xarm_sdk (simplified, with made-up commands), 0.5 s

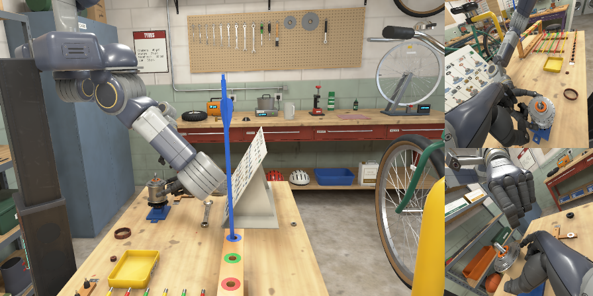R 264 -21 958, -80 52 -29, 54 84 0, 54, tips 15 -1 124, 15 92 125, 6 44 74, -10 40 66, -21 40 59. L 306 -3 1027, -35 -1 -93, -8 100 2, 22, tips 17 -21 107, 17 -73 108, 7 -43 74, -10 -40 66, -21 -39 59. Base. Camera -221 -1005 1393, 60 76 -26, 78 -63 -3
right.set_servo_cartesian([263.7, -21.4, 958.1, 179.3, -73.2, 147.8])
right.set_gripper_position(475)
right.move_thumb(15.1, -0.6, 124.4)
right.move_index(15.1, 92.3, 125.3)
right.move_middle(6.2, 43.8, 74.1)
right.move_ring(-10.2, 39.9, 65.9)
right.move_little(-21.3, 39.5, 59.0)
left.set_servo_cartesian([306.3, -2.7, 1027.3, 178.8, -20.8, -175.0])
left.set_gripper_position(194)
left.move_thumb(16.6, -21.2, 106.8)
left.move_index(16.5, -73.3, 107.9)
left.move_middle(6.6, -43.1, 73.6)
left.move_ring(-9.5, -40.5, 65.7)
left.move_little(-21.5, -39.0, 59.1)
base.move(0.0, 0.0, 0.0)

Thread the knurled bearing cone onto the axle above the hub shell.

right.set_servo_cartesian([262.7, -20.7, 957.4, 179.5, -73.2, 147.6])
right.set_gripper_position(348)
right.move_thumb(15.1, 8.9, 124.4)
right.move_index(15.1, 81.0, 125.3)
right.move_middle(6.2, 43.8, 74.2)
right.move_ring(-10.3, 39.8, 65.9)
right.move_little(-21.7, 39.6, 58.1)
left.set_servo_cartesian([393.4, 53.9, 988.0, 179.4, -17.5, -160.8])
left.set_gripper_position(191)
left.move_thumb(17.1, -21.7, 107.3)
left.move_index(16.5, -73.4, 107.9)
left.move_middle(6.6, -43.1, 73.7)
left.move_ring(-9.6, -40.5, 65.8)
left.move_little(-20.9, -38.8, 58.3)
base.move(0.0, -0.1, 0.0)
